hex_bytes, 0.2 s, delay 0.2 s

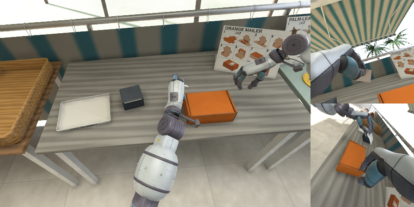R 420 642 614, 0 100 1, -99 -1 14, 26, tips 21 35 153, 30 81 155, 6 81 154. L 99 606 595, 25 52 82, 12 82 -55, 0, tips 21 -50 153, 30 -65 155, 6 -76 154. Base. Camera 1590, -3 78 63, 100 4 0

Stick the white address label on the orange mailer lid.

800800800800800800C91800800800800800800800800800A3286187E7F182380BFFF800800800800800800800800800800800800
